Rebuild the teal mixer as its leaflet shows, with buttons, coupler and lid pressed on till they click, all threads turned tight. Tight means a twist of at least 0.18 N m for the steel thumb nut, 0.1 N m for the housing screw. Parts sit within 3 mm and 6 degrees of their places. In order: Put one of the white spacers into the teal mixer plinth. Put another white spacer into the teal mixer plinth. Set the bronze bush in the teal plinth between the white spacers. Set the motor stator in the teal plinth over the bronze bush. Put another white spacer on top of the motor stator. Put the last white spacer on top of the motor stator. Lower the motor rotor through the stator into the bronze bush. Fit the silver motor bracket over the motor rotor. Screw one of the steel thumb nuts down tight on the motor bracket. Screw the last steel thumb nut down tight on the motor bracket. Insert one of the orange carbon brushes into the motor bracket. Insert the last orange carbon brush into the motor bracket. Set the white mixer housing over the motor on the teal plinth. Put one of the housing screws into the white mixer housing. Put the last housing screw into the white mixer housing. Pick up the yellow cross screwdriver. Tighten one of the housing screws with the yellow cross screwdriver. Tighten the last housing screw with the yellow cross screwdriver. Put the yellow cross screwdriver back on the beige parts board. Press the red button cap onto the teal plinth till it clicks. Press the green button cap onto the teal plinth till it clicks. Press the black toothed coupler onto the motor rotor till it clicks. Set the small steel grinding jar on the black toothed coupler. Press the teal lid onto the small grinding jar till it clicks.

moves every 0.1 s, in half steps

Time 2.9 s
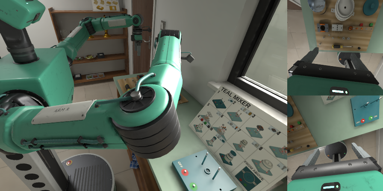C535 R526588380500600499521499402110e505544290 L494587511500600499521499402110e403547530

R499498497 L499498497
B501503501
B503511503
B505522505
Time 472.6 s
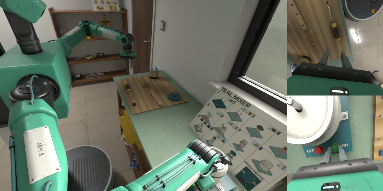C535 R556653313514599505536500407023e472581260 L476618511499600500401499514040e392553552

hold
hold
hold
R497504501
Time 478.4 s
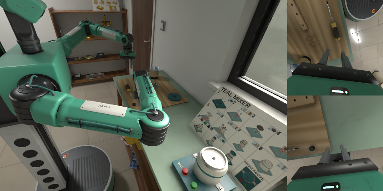C535 R501646423503600501536500407035e512588331 L475618511499600500401499514040e392553552

R452500592500500504500e501508601
R453504586e496510594
R458508575501500503500e491512585
R470518552e491514558
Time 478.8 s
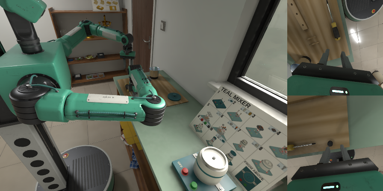C535 R491647443500600500536500407035e512589352 L475618511499600500401499514040e392553552

R487526522
R498522504
hold
hold
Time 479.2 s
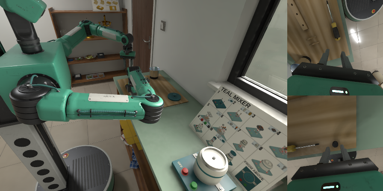C535 R490651446500600500536500407035e511592356 L475618511499600500401499514040e392553552

hold
hold
hold
R498498495
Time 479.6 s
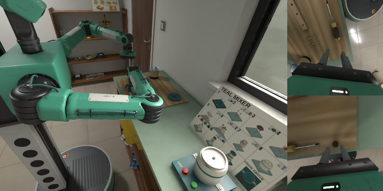C535 R490651446500600500536500407035e511592356 L475618511499600500401499514040e392553552

R499500493
R500500496
hold
hold
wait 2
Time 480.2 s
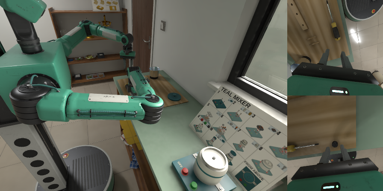C535 R490651446500600500536500407035e511592355 L475618511499600500401499514040e392553552

hold
hold
R499516497
R501534498
R501538498
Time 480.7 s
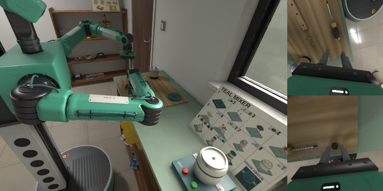C535 R490656446500600500536500407035e510594355 L475618511499600500401499514040e392553552

R498530499
R496518498
R499504497
hold
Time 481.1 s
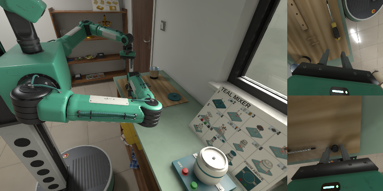C535 R490660446500600500536500407035e510597355 L475618511499600500401499514040e392553552

R499496497500502500480
hold
hold
hold
R499496497
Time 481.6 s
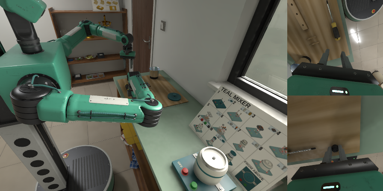C535 R490660446500600500535500406023e510596355 L475618511499600500401499514040e392553552

R499482497500500500492
R499466497
R498464499
R498470499
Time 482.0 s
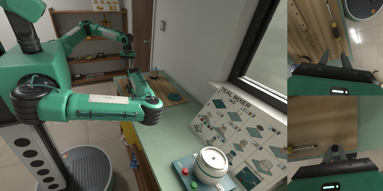C535 R490654446500600500535500406023e510594355 L475618511499600500401499514040e392553552

R499482497
hold
hold
hold
R513490478
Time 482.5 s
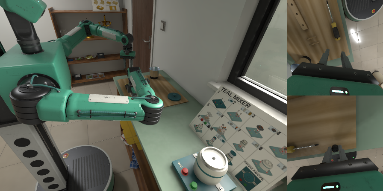C535 R490652446500600500535500406023e511593355 L475618511499600500401499514040e392553552

R531480455e509482455
R547476432e511476429
R557476417
R563476413
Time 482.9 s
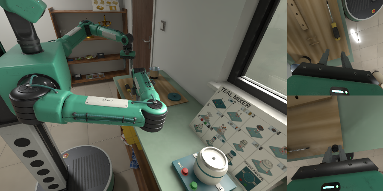C535 R500648433500600500535500406023e512589340 L475618511499600500401499514040e392553552

R561478412
R561478412
R561476414e490480417
R561476412
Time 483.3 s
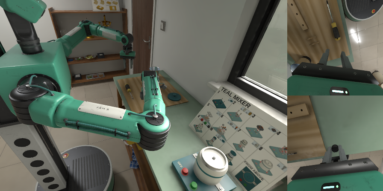C535 R513643414499600500535500406023e511585321 L475618511499600500401499514040e392553552

R561476412
R561478412
R561478414
R561476414e478482440
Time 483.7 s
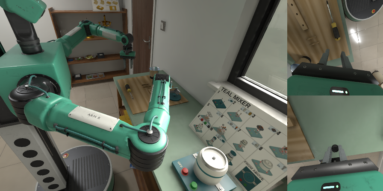C535 R527638395499600500535500406023e506583304 L475618511499600500401499514040e392553552

R561476414
R562476415
R561476414
R561478414
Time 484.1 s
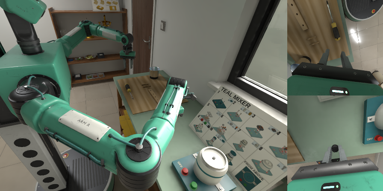C535 R541633376499600500535500406023e501580292 L475618511499600500401499514040e392554552

R561478414e481486466
R561476414
R561476414
R560478416
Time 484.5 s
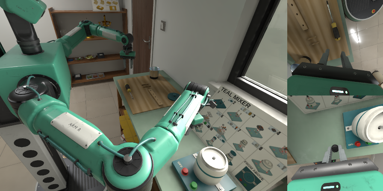C535 R555629357499600500535500406023e496578285 L475618511499600500401499514040e392554552

R560476416
R560476416e496490494
R558478415e498488499
R554482422e501492503
